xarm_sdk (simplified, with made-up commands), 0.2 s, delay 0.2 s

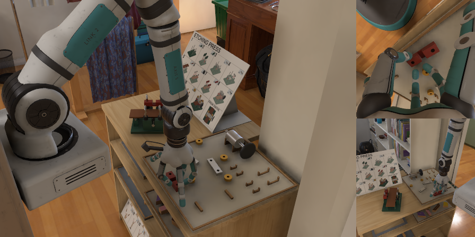R 414 -43 42, 0 0 -100, 97 -24 0, 36, tips 0 -26 146, 112 -36 129, 16 21 146, -16 21 147, -113 -37 129. Base. Camera -127 -704 842, 53 64 -55, 77 -64 -1
arm.set_servo_cartesian([413.7, -43.0, 41.6, -179.8, 0.2, 76.1])
arm.set_gripper_position(196)
arm.move_thumb(0.0, -26.2, 146.1)
arm.move_index(112.3, -36.4, 129.4)
arm.move_middle(15.5, 20.8, 146.3)
arm.move_ring(-15.8, 21.3, 146.8)
arm.move_little(-112.6, -36.7, 129.3)
base.move(0.0, 0.0, 0.0)

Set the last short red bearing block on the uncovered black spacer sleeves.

arm.set_servo_cartesian([414.0, -43.1, 26.1, -179.9, 0.1, 76.1])
arm.set_gripper_position(197)
arm.move_thumb(0.0, -26.0, 146.1)
arm.move_index(112.6, -36.4, 129.2)
arm.move_middle(15.5, 20.9, 146.3)
arm.move_ring(-16.0, 21.4, 145.9)
arm.move_little(-111.9, -36.1, 130.1)
